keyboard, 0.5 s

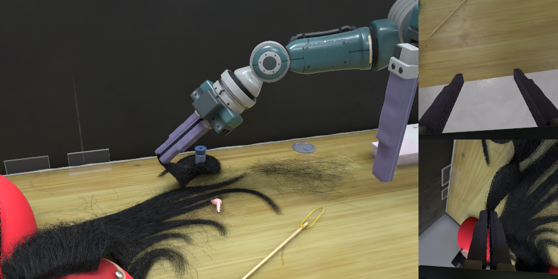R -69 332 637, -72 69 -3, 54 53 -65, 3. L 202 182 343, 0 100 6, 97 -2 24, 80. Camera 414, 1 43 90, 100 -1 0

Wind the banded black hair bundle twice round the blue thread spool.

R> a42 f18 w64 k31 e38 j3 x3
